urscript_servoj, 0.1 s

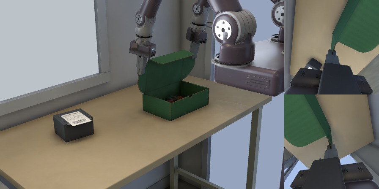R joints -2 40 2 111 1 17 -71, 491 -174 982, 17 1 -99, 94 -30 16, 2. L joints -4 33 20 95 0 23 -73, 506 159 982, 16 -1 -99, -96 -22 -16, 2. Torso joints 789. Base. Camera -543 1196 1426, 67 -66 -35, -71 -70 -3
servoj([-0.0332, 0.6980, 0.0362, 1.9309, 0.0140, 0.2998, -1.2430]) # right
rq_move(250) # right
servoj([-0.0693, 0.5730, 0.3475, 1.6591, -0.0076, 0.3967, -1.2725]) # left
rq_move(250) # left
set_torso([0.789])
set_base([0.000, 0.000, 0.0000])

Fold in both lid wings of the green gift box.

servoj([-0.0636, 0.6771, 0.0566, 1.9592, 0.0109, 0.3034, -0.8028]) # right
rq_move(255) # right
servoj([-0.0959, 0.5517, 0.3644, 1.6900, -0.0006, 0.4025, -0.8460]) # left
rq_move(255) # left
